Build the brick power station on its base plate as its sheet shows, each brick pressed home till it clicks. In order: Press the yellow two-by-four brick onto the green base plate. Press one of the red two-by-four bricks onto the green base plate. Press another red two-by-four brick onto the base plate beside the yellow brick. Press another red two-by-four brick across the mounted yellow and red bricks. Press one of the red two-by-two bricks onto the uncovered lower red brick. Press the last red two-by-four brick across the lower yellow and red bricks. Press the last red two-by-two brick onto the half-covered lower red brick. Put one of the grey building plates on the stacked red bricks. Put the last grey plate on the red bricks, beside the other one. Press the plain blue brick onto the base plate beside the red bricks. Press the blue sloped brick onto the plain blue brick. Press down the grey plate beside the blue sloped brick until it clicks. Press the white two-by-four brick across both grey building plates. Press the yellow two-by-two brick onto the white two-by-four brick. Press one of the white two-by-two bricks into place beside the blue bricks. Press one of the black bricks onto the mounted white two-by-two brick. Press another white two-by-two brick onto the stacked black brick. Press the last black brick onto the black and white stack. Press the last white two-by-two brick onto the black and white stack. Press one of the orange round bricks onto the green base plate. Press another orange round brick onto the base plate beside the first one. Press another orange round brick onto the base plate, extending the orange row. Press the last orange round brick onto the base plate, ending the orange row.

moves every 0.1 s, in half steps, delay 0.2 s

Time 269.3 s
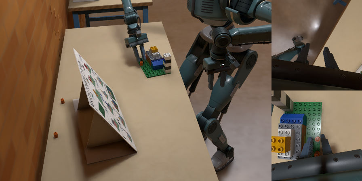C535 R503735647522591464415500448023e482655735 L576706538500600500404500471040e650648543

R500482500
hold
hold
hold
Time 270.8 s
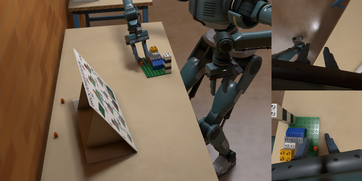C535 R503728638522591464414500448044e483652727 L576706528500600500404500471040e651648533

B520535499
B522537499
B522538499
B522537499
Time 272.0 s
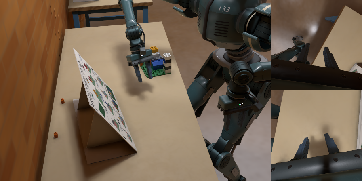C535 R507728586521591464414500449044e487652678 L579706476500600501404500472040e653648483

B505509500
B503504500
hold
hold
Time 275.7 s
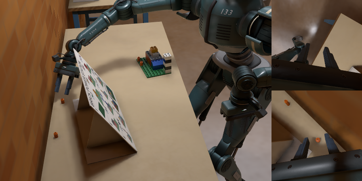C535 R411733574472577442410500544044e483666647 L580706470500600500404500472040e654647475

hold
hold
R497518495500500500490
R496538491
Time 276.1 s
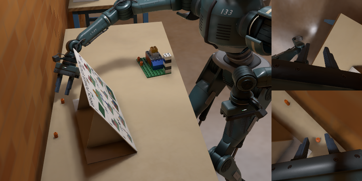C535 R411733574472577442410500544044e483666647 L580706470500600500404500472040e654647475

R500546492
R500536498
R500520500
hold
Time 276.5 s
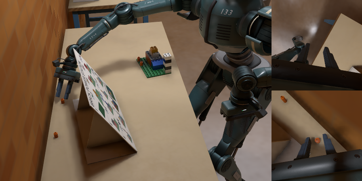C535 R410738573472577442410500544034e484670643 L580706470500600500404500472040e654648475

hold
R500500500502500500474
hold
hold
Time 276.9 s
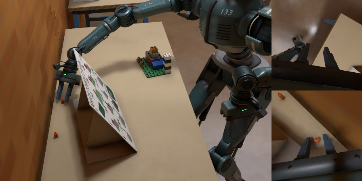C535 R410742573472576442410500544034e484672642 L580706470500600500404500472040e654647475

hold
hold
hold
hold
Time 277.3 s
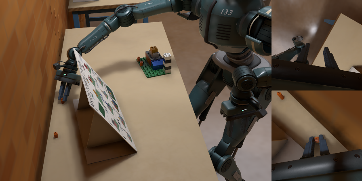C535 R410742573472577443410500544015e484672642 L580706470500600500404500472040e654648475

hold
R500478500
R502456500
R505446507500498500500
R513452517502492498500e497458534
R531462539504486499500
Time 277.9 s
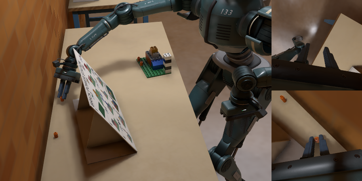C535 R410737573472577443410500544015e484669644 L580706470500600500404500472040e654647475

R549474559506480499500
R562486576506474499500
R569492584507468497500
R574498589507466497500
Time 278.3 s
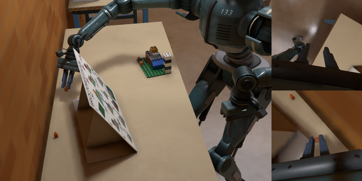C535 R417729581477579443406498535015e484660657 L580706470500600501404500472040e654648475

R574500585507464497500
R579502582507462497500
R584502579505460497500
R589502575503460496500
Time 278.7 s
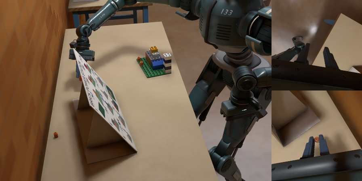C535 R432728599492582443401498511015e491658676 L580706470500600501404500472040e654648475

R592502568501460496500
R598502561500460498500
R603502556500460498500
R604500550499460496500
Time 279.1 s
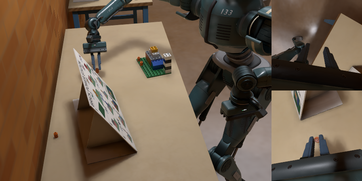C535 R451728615509583445402500483015e500657691 L580706470500600500404500472040e654648475

R607500545497460495500
R608502539495462495500
R609504535495464495500
R607508534495466495500e546496532
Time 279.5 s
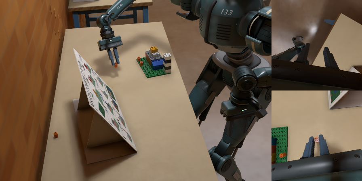C535 R474728626526582449411501455015e511656701 L580706470500600501404500472040e654648475

R601512533495470497500e545498528 Le500506498
R586520528495476495500e535496517
R563528519495482497500e517496508
R536538512496488497500e498500498
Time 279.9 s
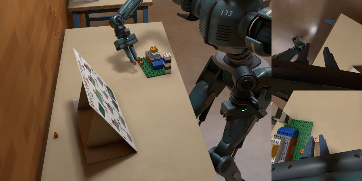C535 R497729633540579454424501435015e521655708 L580706470500600500404500472040e654649475

R511534504e487502493
R502522502500498500500e489502492
Re496504497
hold
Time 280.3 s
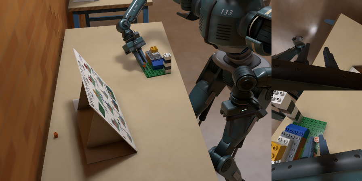C535 R506736636546577456431500428015e522654709 L580706470500600500404500472040e654648475

hold
R500504498
R501508496
R501508496
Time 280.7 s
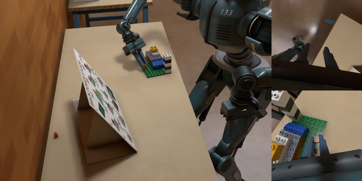C535 R506737636546577456431500428015e522655709 L580706470500600500404500472040e654648475

R500506498
R500508500
R500510500
R502512498
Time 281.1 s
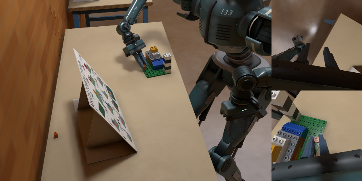C535 R506738635546577456431500428015e521655708 L580706470500600500404500472040e654648475

R502516498
R502514498
R502514498502500500500
R502510500
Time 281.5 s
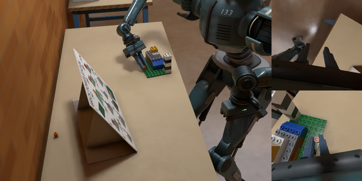C535 R506740635546577456431499428015e520655707 L580706470500600500404500472040e654648475

R502506500
R500504500
hold
hold
